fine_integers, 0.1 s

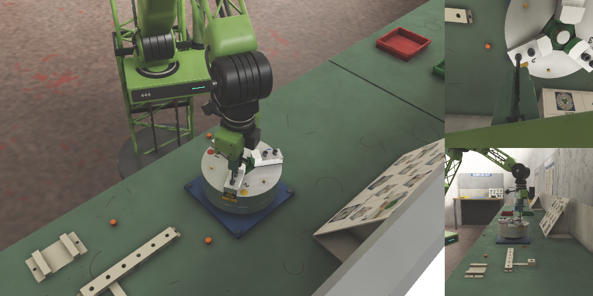R 853 82 186, 0 0 -100, -73 68 0, 5. Base. Camera 1393 -103 838, -67 19 -72, 25 97 2
85330,8210,18619,-12518,28807,38,542,0,0,0

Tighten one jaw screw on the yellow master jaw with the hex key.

85416,8098,18619,-7192,30570,36,0,5,-7,-1
